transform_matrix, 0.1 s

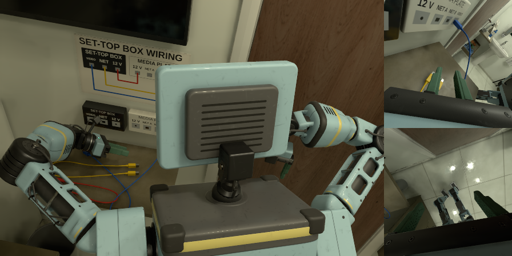R 311 -206 243, 1 0 -100, -42 -91 0, 110. L 561 226 108, 1 -90 -43, -90 -19 39, 27. Base. Camera -306 238 1010, 72 -22 -66, -19 -98 11
right matrix: 0.907 -0.421 0.007 0.311 -0.421 -0.907 0.001 -0.206 0.006 -0.004 -1.000 0.243; gripper: 0.110
left matrix: 0.431 -0.902 0.007 0.561 -0.386 -0.192 -0.902 0.226 0.816 0.386 -0.431 0.108; gripper: 0.027
base: 0.000 0.000 0.000

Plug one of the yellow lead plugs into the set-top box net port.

right matrix: 0.907 -0.421 0.006 0.311 -0.421 -0.907 0.001 -0.207 0.005 -0.004 -1.000 0.243
left matrix: 0.235 -0.972 -0.018 0.570 -0.525 -0.112 -0.844 0.252 0.818 0.208 -0.536 0.082
